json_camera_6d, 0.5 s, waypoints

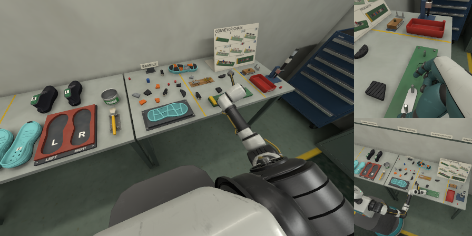R 340 -164 779, -20 1 98, 94 -28 19, 52, tips 15 2 124, 15 92 126, 6 44 74, -10 40 66, -21 39 59. Base. Camera 601, 1 -57 -82
{"arm": {"position": [0.340, -0.164, 0.779], "rotation": [-0.279, -0.959, -0.052, 0.939, -0.284, 0.195], "gripper": 0.052, "thumb": [0.015, 0.002, 0.124], "index": [0.015, 0.092, 0.126], "middle": [0.006, 0.044, 0.074], "ring": [-0.010, 0.040, 0.066], "little": [-0.021, 0.039, 0.059]}, "base": [0.000, 0.000, 0.000]}

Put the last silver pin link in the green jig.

{"arm": {"position": [0.306, -0.218, 0.678], "rotation": [-0.368, -0.923, -0.112, 0.884, -0.385, 0.266], "gripper": 0.051, "thumb": [0.015, 0.001, 0.124], "index": [0.015, 0.093, 0.126], "middle": [0.006, 0.044, 0.074], "ring": [-0.010, 0.040, 0.066], "little": [-0.021, 0.039, 0.060]}, "base": [0.000, 0.000, 0.000]}
